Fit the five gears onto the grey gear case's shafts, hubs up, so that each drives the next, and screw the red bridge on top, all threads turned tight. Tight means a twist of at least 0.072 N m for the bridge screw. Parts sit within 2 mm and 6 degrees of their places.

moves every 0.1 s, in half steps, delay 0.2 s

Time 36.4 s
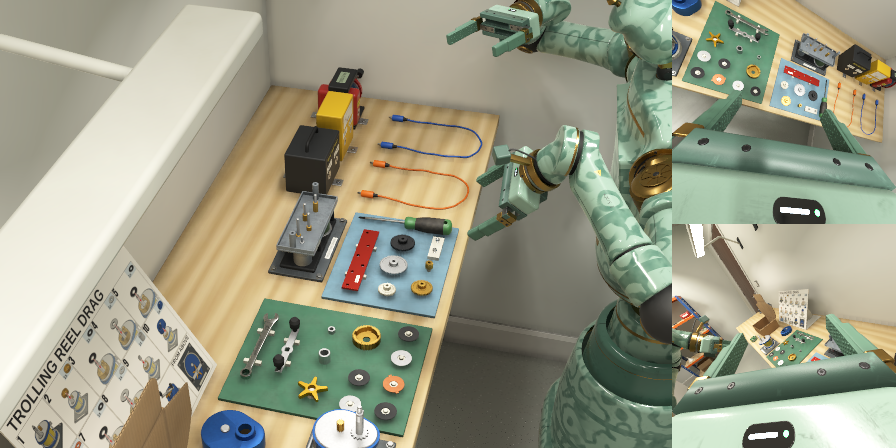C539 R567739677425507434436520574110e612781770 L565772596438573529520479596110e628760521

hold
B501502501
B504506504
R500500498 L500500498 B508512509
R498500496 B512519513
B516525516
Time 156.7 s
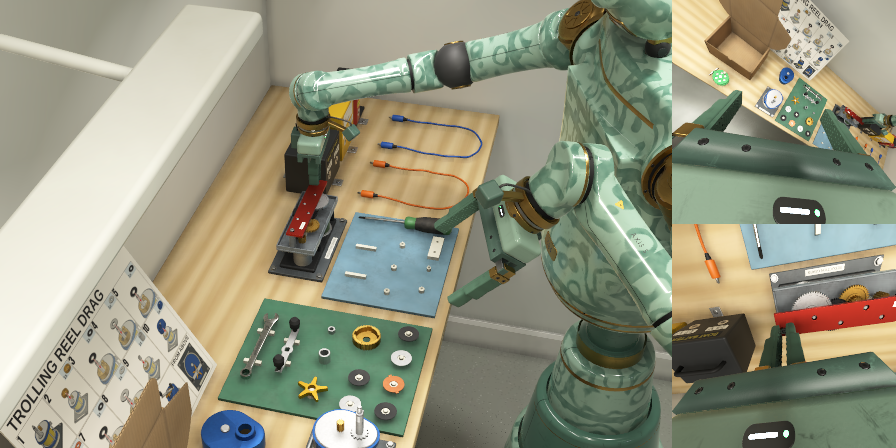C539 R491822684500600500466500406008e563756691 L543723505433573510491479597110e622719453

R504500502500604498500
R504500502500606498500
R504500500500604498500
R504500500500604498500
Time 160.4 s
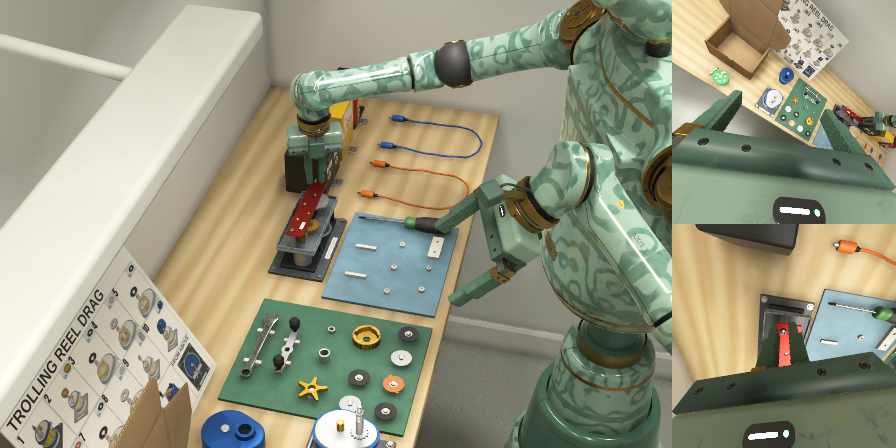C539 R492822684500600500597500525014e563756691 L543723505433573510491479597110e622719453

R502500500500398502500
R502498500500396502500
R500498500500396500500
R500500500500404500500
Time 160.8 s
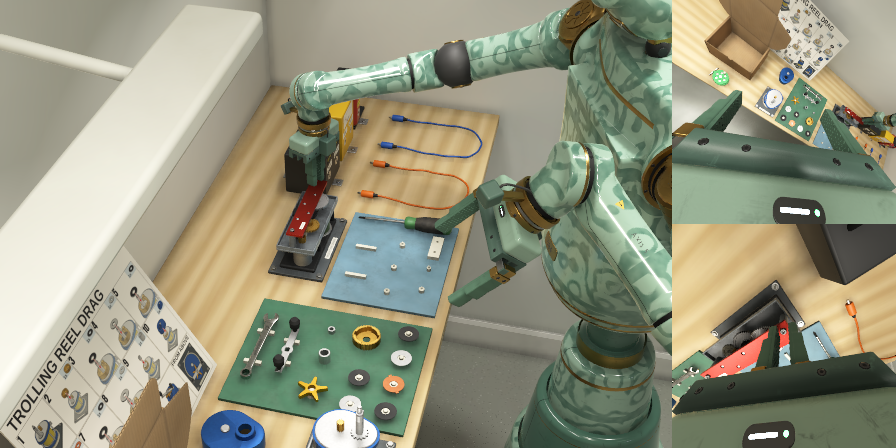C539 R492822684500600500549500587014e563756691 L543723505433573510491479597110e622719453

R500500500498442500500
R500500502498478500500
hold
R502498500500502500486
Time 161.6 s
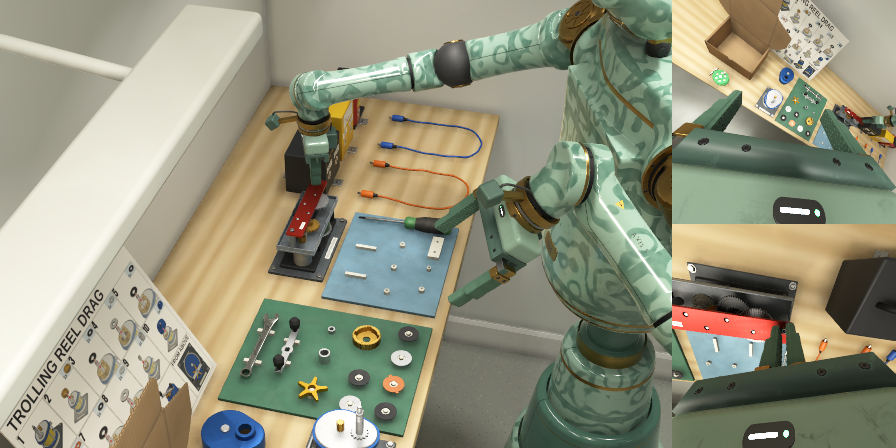C539 R492822684500600499485501599008e563756691 L543723505433573510491479597110e622719453

R500500502502544500500
R500500502502584500500e500494504
R500500502500600500500
R500500502500604498500
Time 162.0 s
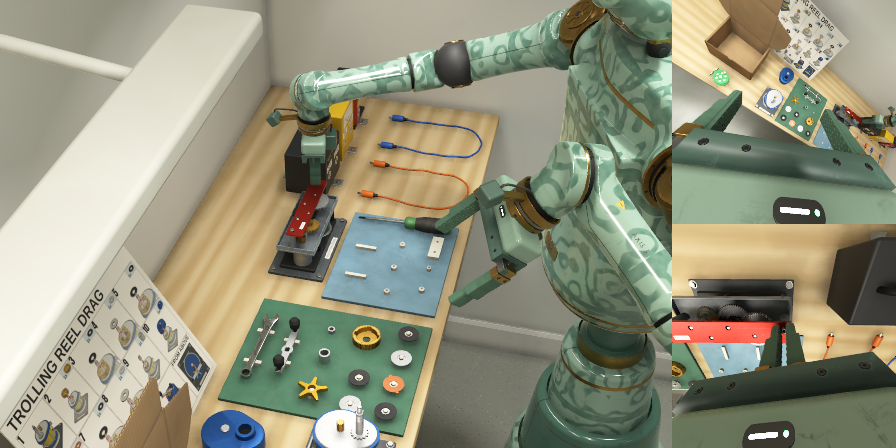C539 R492822684500600500519500598008e563755692 L543723505432573510491479597110e622719453

R500500502500604498500
R500500502502604498500
R500500502502602498500
R502500504502604500500
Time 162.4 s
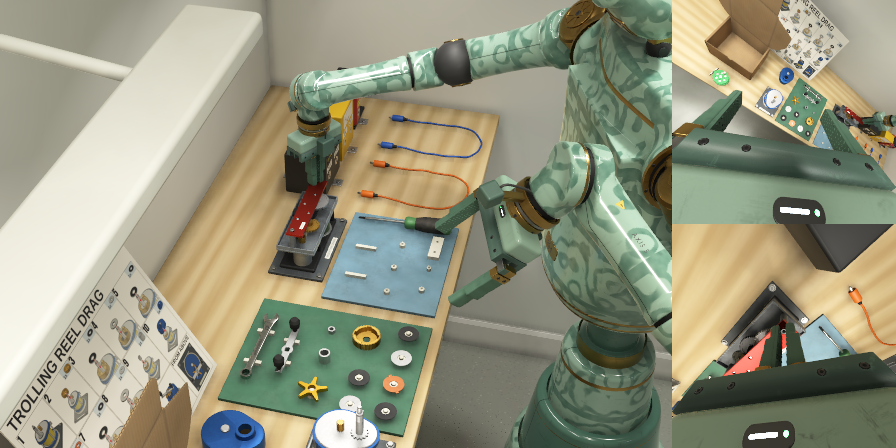C539 R492822684500600499584500555008e563755691 L543723505433573510491479597110e622719453

R502500504502604500500
R502500504500604498500
R502500504500604498500
R502500504502604498500
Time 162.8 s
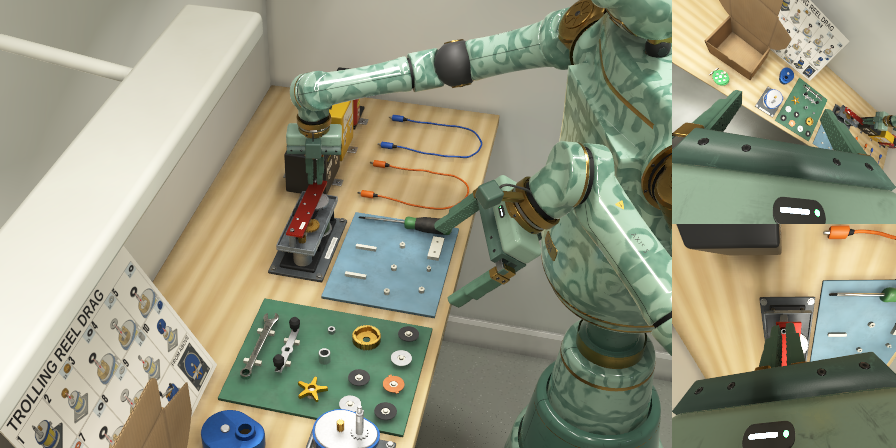C539 R492822684499600500599501488008e563756692 L543723505433573510491479597110e622719453

R502498504502604498500
R502498504500604498500
R504500502500604498500
R504500502500604498500
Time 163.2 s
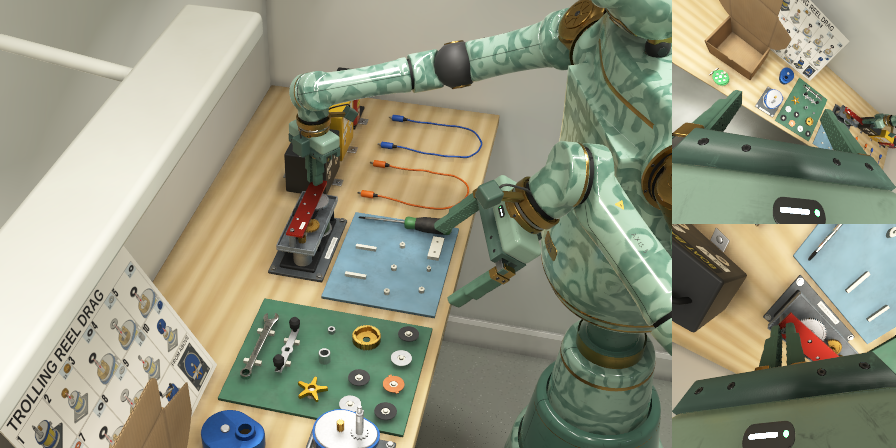C539 R491822684500600500560500420008e563756691 L543723505433573510491479597110e622719453

R504500502500602498500
R504500502500604496500
R504498502500604496500
R504498502500602498500
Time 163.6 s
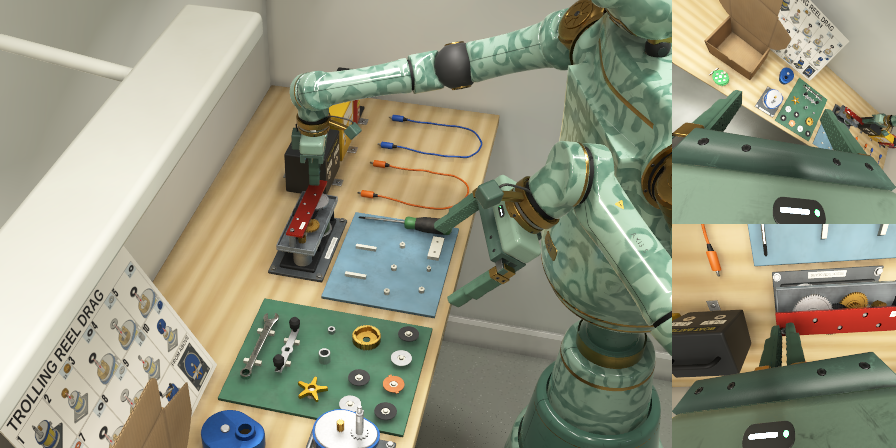C539 R491822684500600500474500404008e563756691 L543723505433573510491479597110e622719453

R504498502502604498500e500496504
R504498502502604498500
R504498502500604498500
R504498500500604498500
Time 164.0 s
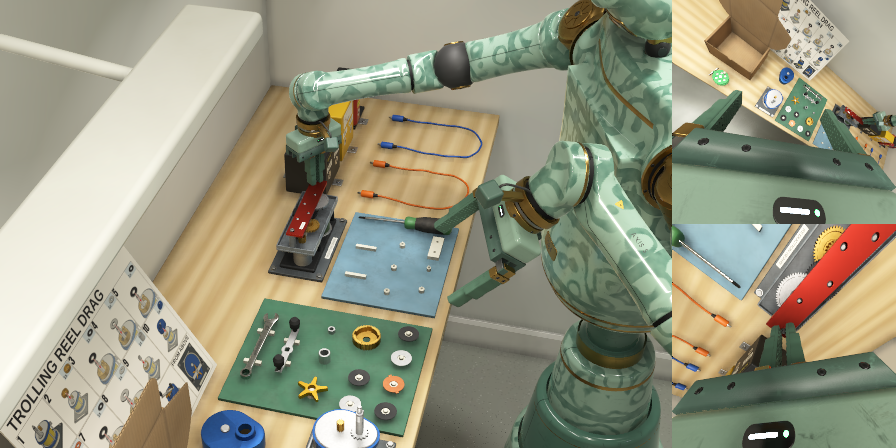C539 R491822684500600500418500443008e563756691 L543723505433573510491479597110e622719453

R504498500500606498500
R502498500500596498500
R502498500500560498500
hold
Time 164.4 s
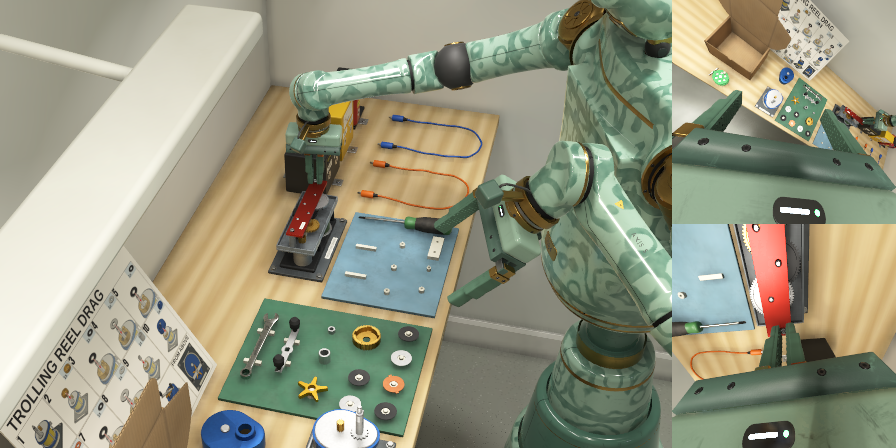C539 R492822684500600500404500528008e563757691 L543723505433573510491479597110e622719453

hold
hold
R502498500502500500510
R502498500500500500506
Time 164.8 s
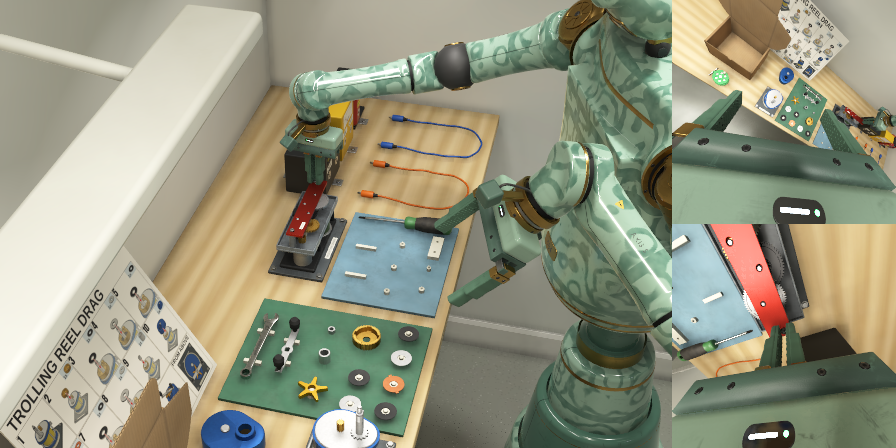C539 R492822684500600499407500536008e563757691 L543723505433573510491479597110e622719453

R502500500500500500500
hold
R500500500500476500500
R500498500500432500500
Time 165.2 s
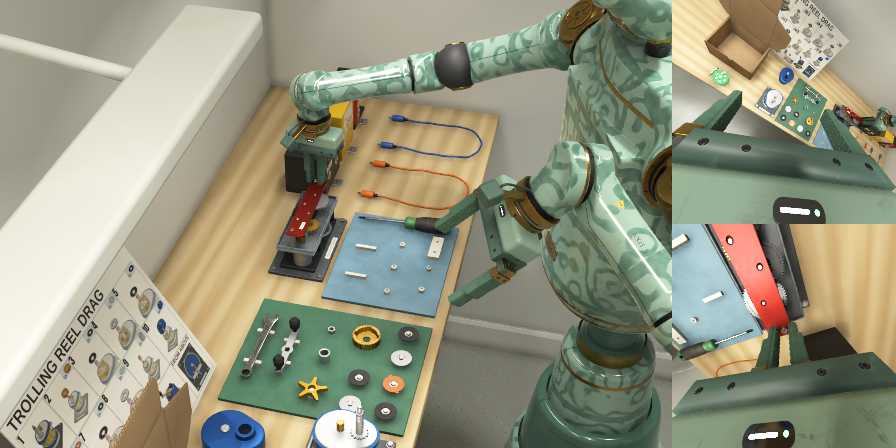C539 R492822684500600500407500536014e563757691 L543723505432573510491479597110e622719453

R500498500500404500500
R500498500500396502500
R502500500498396502500
R502500500500396500500
